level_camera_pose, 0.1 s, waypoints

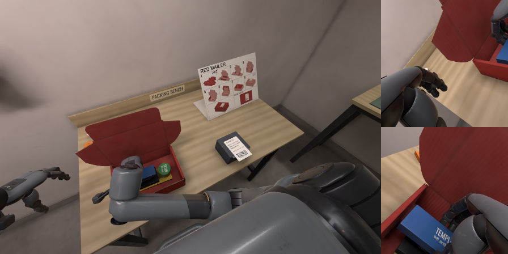R -222 569 224, 1 100 1, -41 0 91, 39, tips 17 17 123, 26 73 124, 6 73 124, -15 72 121. L -447 501 142, -1 100 0, -3 0 -100, 82, tips 16 2 123, 28 -95 125, 6 -96 125, -17 -96 121. Base. Head -24 50. Camera 653, 0 76 64, 100 0 0
R444642306501600501459500591039t500500500i500500500m500500500r500500500 L388625286499600500497500400082t500500500i500500500m500500500r500500500 B500500500 E500500

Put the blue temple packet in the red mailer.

R445649306500600500458500591026t502521495i499487497m500494498r500497499 Lt501500500 E501500
